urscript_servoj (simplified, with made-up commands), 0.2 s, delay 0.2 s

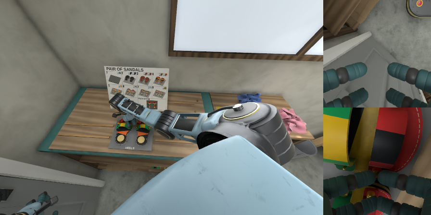R joints 38 -3 -21 49 3 -94 50, 521 -157 890, -11 -16 -98, 85 -53 -1, 1, tips 19 -9 108, 19 9 108, -19 5 108, -19 -4 108. L joints -18 8 13 128 13 -101 -6, 344 316 961, 17 0 -98, -98 0 -17, 22, tips 19 19 109, 19 -19 109, -19 -19 109, -19 19 109. Torso joints 872. Base. Head -40 53. Camera 110 -47 1564, 46 -39 -80, -64 -77 0
right: servoj([0.6549, -0.0607, -0.3664, 0.8488, 0.0531, -1.6442, 0.8747])
right: rq_move(252)
right: set_thumb([0.019, -0.009, 0.108])
right: set_index([0.019, 0.009, 0.108])
right: set_middle([-0.019, 0.005, 0.108])
right: set_ring([-0.019, -0.004, 0.108])
left: servoj([-0.3180, 0.1399, 0.2260, 2.2326, 0.2304, -1.7654, -0.0964])
left: rq_move(206)
left: set_thumb([0.019, 0.019, 0.109])
left: set_index([0.019, -0.019, 0.109])
left: set_middle([-0.019, -0.019, 0.109])
left: set_ring([-0.019, 0.019, 0.109])
set_torso([0.872])
set_base([0.000, 0.000, 0.0000])
set_head([-0.6970, 0.9258])

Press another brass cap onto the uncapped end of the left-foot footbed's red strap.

right: servoj([0.6521, -0.0604, -0.3660, 0.8661, 0.0502, -1.6618, 0.8837])
right: rq_move(255)
right: set_thumb([0.019, -0.001, 0.104])
right: set_index([0.019, -0.001, 0.100])
right: set_middle([-0.019, -0.004, 0.101])
right: set_ring([-0.019, 0.005, 0.100])
left: servoj([-0.3222, 0.1392, 0.2273, 2.2368, 0.2309, -1.7643, -0.0968])
left: set_middle([-0.019, -0.018, 0.109])
left: set_ring([-0.019, 0.018, 0.108])
set_base([0.000, 0.000, -0.0006])
set_head([-0.6954, 0.9258])
